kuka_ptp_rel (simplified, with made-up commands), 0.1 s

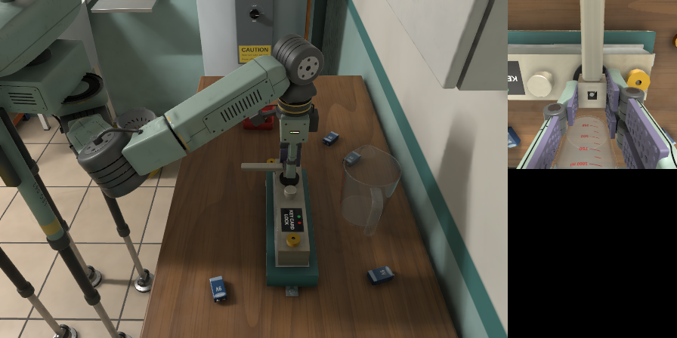R joints 58 108 -72 84 -73 110 -153, 736 -121 139, 0 0 -100, -8 100 0, 25. Torso joints 611. Base. Camera 730 -742 702, -9 73 -68, 99 10 -2

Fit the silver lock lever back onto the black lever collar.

PTP_REL {A1 0.03, A2 -0.06, A3 -0.03, A4 0.08, A5 -0.03, A6 -0.05, A7 0.03}
GRIP(16.1)
